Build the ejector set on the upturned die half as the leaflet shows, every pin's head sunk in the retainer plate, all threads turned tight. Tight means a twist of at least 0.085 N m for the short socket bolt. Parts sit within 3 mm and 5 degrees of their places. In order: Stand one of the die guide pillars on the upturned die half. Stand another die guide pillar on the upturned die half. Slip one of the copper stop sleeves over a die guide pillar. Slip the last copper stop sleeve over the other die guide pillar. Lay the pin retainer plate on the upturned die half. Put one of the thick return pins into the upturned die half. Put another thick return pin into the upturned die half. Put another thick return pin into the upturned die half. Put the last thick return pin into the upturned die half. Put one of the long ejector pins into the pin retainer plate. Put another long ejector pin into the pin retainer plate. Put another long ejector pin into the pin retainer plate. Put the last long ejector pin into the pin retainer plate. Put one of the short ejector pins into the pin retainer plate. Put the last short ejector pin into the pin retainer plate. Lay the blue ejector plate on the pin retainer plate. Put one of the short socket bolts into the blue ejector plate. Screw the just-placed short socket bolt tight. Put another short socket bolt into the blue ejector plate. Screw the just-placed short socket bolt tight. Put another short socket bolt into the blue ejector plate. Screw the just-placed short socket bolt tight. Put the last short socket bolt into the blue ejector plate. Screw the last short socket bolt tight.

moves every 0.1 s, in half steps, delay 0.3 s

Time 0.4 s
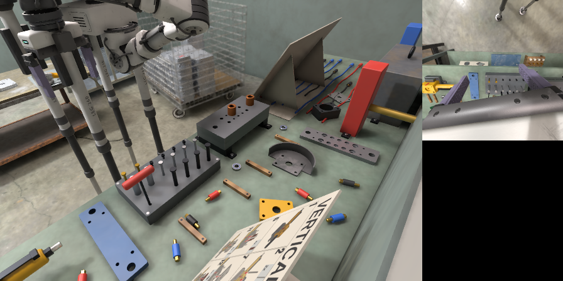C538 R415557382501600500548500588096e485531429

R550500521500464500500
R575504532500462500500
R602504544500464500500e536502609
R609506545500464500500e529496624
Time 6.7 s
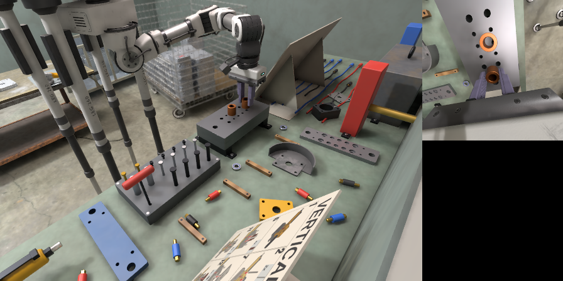C538 R523601426501600501427500568027e495551510

hold
hold
R500486500
R497472497
R483456480
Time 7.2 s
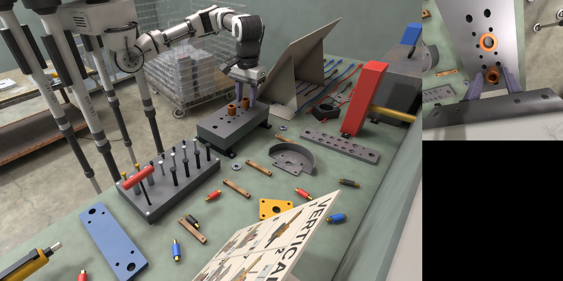C538 R523601426501600501427500568044e495551510

R464450459500500500485
R442462435
R428480424
R422494416
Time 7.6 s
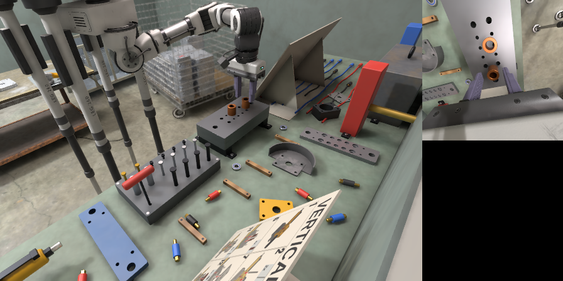C538 R520593422501600501427500568044e495547507

R420496414
R419498413
R420498414
R420498414
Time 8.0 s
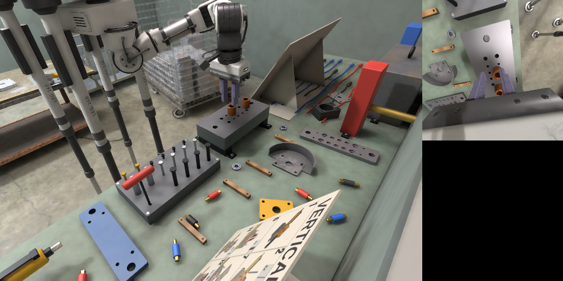C538 R505590405501600501427500568029e498542494

R420498414
R422498413
R423498414
R422498416500500503500
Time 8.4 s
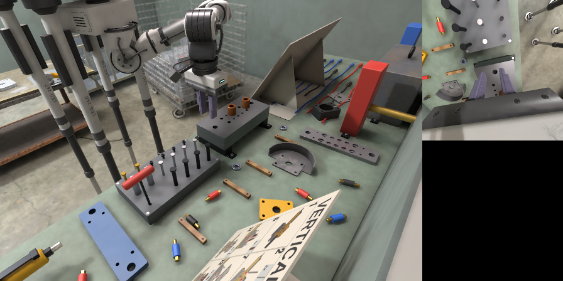C538 R489590388501600501427500568029e500539476

R420498414
R420496414e483510396
R423498414e481526395
R427504420e476524401
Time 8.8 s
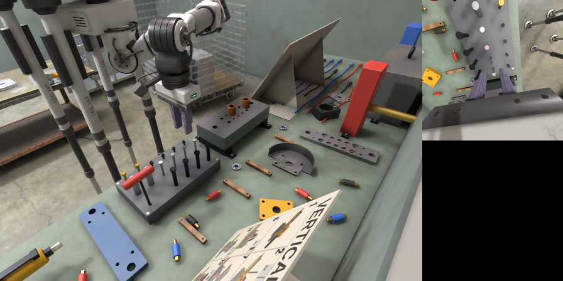C538 R471590368500600502427499568029e498537456

R434512429
R456520453
R480526478
R497518495
